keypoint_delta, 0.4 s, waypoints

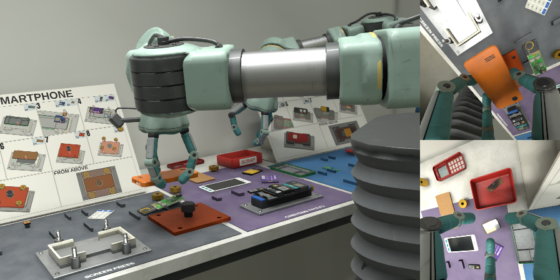R 99 287 1383, -27 94 20, 94 30 -17, 58, tips 0 -37 138, 32 19 139, -31 19 139. L -97 267 954, 0 100 0, -53 0 85, 55, tips 0 47 148, 23 -20 146, -21 -20 147. Base. Camera 379, -1 20 98, 100 5 0

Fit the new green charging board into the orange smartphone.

R666505491509511404497502475t500501500i500500500m500500500 L500500500507500489492500512t500466491i491524492m509525492 B500500500
